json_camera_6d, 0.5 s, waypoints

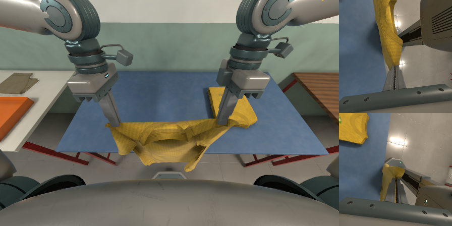R 166 21 361, 0 77 64, 0 64 -77, 5. L -174 28 366, 0 78 63, 1 63 -78, 4. Base. Head 0 56. Camera 716, 0 -56 -83
{"right": {"position": [0.166, 0.021, 0.361], "rotation": [1.000, -0.006, 0.001, 0.005, 0.635, -0.772], "gripper": 0.005}, "left": {"position": [-0.174, 0.028, 0.366], "rotation": [1.000, -0.003, 0.004, 0.005, 0.632, -0.775], "gripper": 0.004}, "base": [0.000, 0.000, 0.000], "head": [0.001, 0.978]}

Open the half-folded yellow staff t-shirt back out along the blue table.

{"right": {"position": [0.166, -0.018, 0.472], "rotation": [1.000, -0.007, 0.000, 0.005, 0.718, -0.696], "gripper": 0.000}, "left": {"position": [-0.175, -0.008, 0.476], "rotation": [1.000, -0.004, 0.002, 0.004, 0.717, -0.697], "gripper": 0.000}, "base": [0.000, 0.000, 0.000], "head": [0.003, 0.978]}
